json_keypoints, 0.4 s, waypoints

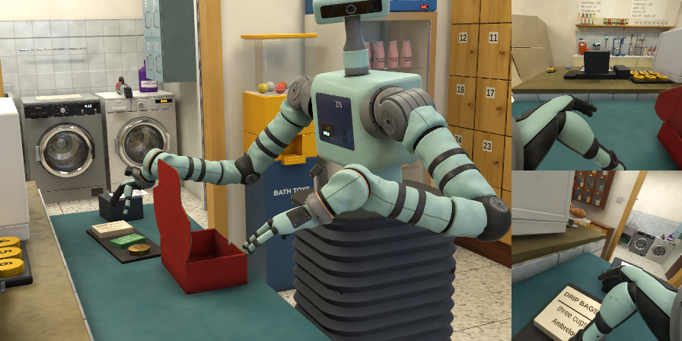R 593 -427 78, 47 2 -88, 16 -98 7, 81, tips 13 -15 101, 18 94 102, 3 94 103. L 420 325 181, 24 -66 -71, -94 -35 0, 81, tips 13 10 103, 18 -89 104, 3 -90 105. Base. Camera 875 1444 588, -35 -91 -21, -93 37 -2
{"right": {"points": [536.0, -429.9, 183.8, 584.6, -377.9, 74.9, 601.2, -476.9, 81.5], "thumb": [12.5, -14.8, 100.7], "index": [18.1, 93.5, 101.9], "middle": [3.4, 94.4, 102.9]}, "left": {"points": [391.3, 405.1, 265.3, 373.2, 307.9, 180.7, 467.6, 342.8, 180.3], "thumb": [12.8, 10.3, 103.3], "index": [17.8, -89.1, 104.2], "middle": [3.5, -89.6, 105.2]}, "base": [0.0, 0.0, 0.000]}

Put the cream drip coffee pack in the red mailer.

{"right": {"points": [563.1, -425.3, 127.6, 612.2, -373.9, 18.6, 627.8, -473.0, 25.3], "thumb": [12.6, -14.8, 100.7], "index": [18.1, 94.4, 102.1], "middle": [3.3, 94.3, 102.6]}, "left": {"points": [391.8, 405.0, 265.2, 373.7, 307.8, 180.6, 468.1, 342.7, 180.2], "thumb": [12.7, 10.2, 103.3], "index": [17.8, -89.0, 104.3], "middle": [3.4, -89.4, 105.3]}}
